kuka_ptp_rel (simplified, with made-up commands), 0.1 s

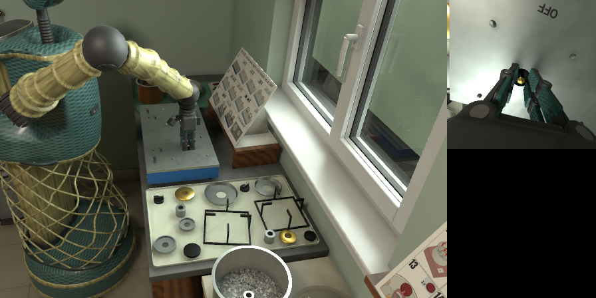R joints 129 17 48 119 -64 -51 49, 585 24 104, 0 0 -100, -49 87 0, 22. Torso joints 554. Base. Camera 982 -1244 1006, -16 81 -57, 97 23 5

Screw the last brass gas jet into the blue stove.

PTP_REL {A1 -0.11, A2 0.01, A3 0.14, A4 0.02, A5 -0.13, A6 -0.14, A7 -1.44}
